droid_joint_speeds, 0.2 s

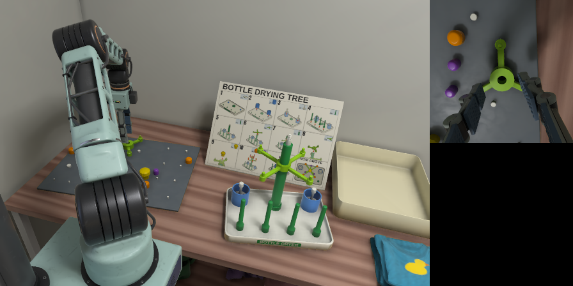R joints -39 54 -20 69 18 60 93, 579 288 71, 0 -1 -100, 97 25 0, 53. Torso joints 340. Base. Camera -325 -262 747, 80 19 -57, 27 -96 5

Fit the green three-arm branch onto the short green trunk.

[0.00, 0.05, 0.01, 0.01, 0.01, -0.06, 0.00, 0.62, 0.000, 0.000, 0.000, 0.00]
